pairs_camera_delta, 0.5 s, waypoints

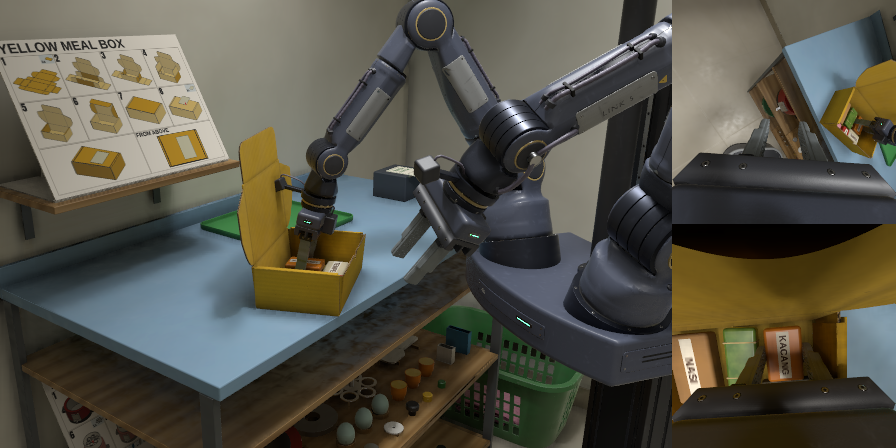R -65 77 1371, -21 91 35, 21 -30 93, 49. L 98 52 907, -53 71 47, -28 -67 69, 40. Base. Camera 1346, 1 -95 -31

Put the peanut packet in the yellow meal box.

R: position x=+0 y=+7 z=+1 grip=-4 | L: position x=+0 y=+0 z=+0 | base forward=+0 left=+0 turn_left=+0.0
